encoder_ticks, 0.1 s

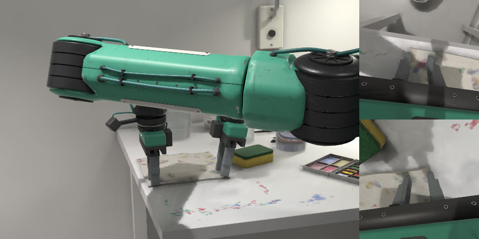R joints 84 -15 -95 53 91 -73 -22, 607 251 21, 0 20 -98, -100 1 0, 30. L joints 99 59 -116 92 95 -72 -60, 606 420 17, 0 -1 -100, 100 -2 0, 29. Torso joints 505. Camera -698 634 516, 94 -20 -26, -22 -98 -3
2999,1877,966,2650,3086,1222,1796,30,3179,2718,726,3094,3124,1233,1365,29,505

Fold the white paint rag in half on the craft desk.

2996,1875,965,2646,3085,1224,1795,30,3175,2717,726,3092,3122,1237,1365,29,505
